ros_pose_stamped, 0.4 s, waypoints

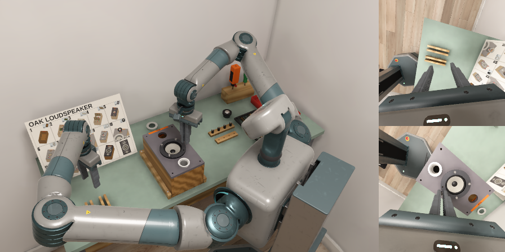R 454 -81 1005, 0 -1 -100, 99 15 -1, 8. L 600 305 987, 0 0 -100, 100 5 0, 56. Base. Camera -169 681 1990, 46 -58 -68, -77 -64 2
right_pose: {position: {x: 0.4536, y: -0.0810, z: 1.0046}, orientation: {x: 0.651, y: 0.759, z: -0.004, w: 0.000}}
right_gripper: {position: 0.0078}
left_pose: {position: {x: 0.6005, y: 0.3054, z: 0.9866}, orientation: {x: 0.689, y: 0.725, z: 0.001, w: 0.002}}
left_gripper: {position: 0.0560}
base: {forward: 0.0000, left: 0.0000, turn_left: 0.000}

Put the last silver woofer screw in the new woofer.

right_pose: {position: {x: 0.4542, y: -0.0749, z: 0.9872}, orientation: {x: 0.645, y: 0.764, z: 0.000, w: -0.001}}
right_gripper: {position: 0.0063}
left_pose: {position: {x: 0.6003, y: 0.3047, z: 0.9871}, orientation: {x: 0.690, y: 0.724, z: 0.003, w: -0.002}}
base: {forward: 0.0000, left: 0.0002, turn_left: 0.000}
